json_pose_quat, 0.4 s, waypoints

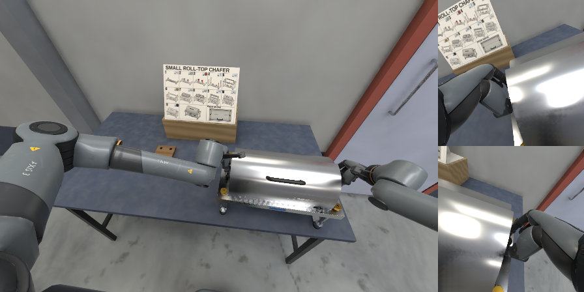R 545 -386 217, 2 26 -96, 97 -23 -5, 11, tips 16 29 123, 25 68 125, 6 45 63, -14 42 56. L 564 28 219, -1 -24 -97, -99 -15 5, 13, tips 17 -25 123, 25 -63 125, 6 -45 63, -14 -42 57. Base. Camera 130 9 776, 70 8 -71, 12 -99 0
{"right": {"position": [0.545, -0.386, 0.217], "rotation": [0.100, -0.779, -0.612, -0.089], "gripper": 0.011, "thumb": [0.016, 0.029, 0.123], "index": [0.025, 0.068, 0.125], "middle": [0.006, 0.045, 0.063], "ring": [-0.014, 0.042, 0.056]}, "left": {"position": [0.564, 0.028, 0.219], "rotation": [0.096, 0.756, -0.643, 0.077], "gripper": 0.013, "thumb": [0.017, -0.025, 0.123], "index": [0.025, -0.063, 0.125], "middle": [0.006, -0.045, 0.063], "ring": [-0.014, -0.042, 0.057]}, "base": [0.000, 0.000, 0.000]}

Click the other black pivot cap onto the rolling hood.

{"right": {"position": [0.545, -0.390, 0.229], "gripper": 0.015, "thumb": [0.016, 0.026, 0.123], "index": [0.025, 0.070, 0.124], "ring": [-0.013, 0.043, 0.056]}, "left": {"position": [0.564, 0.033, 0.230], "gripper": 0.017, "thumb": [0.017, -0.022, 0.122], "index": [0.025, -0.066, 0.125], "ring": [-0.013, -0.042, 0.058]}}
